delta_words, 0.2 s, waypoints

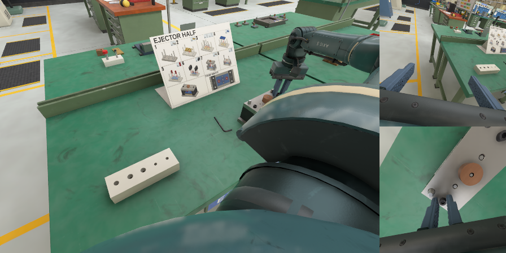R 359 395 587, 0 100 0, -100 0 7, 17. L -450 233 -187, -19 32 93, 98 0 20, 110. Base. Head -46 45. Camera 498, 0 71 71, 100 0 0

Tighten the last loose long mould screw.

R right 0 L right 0 B500500500
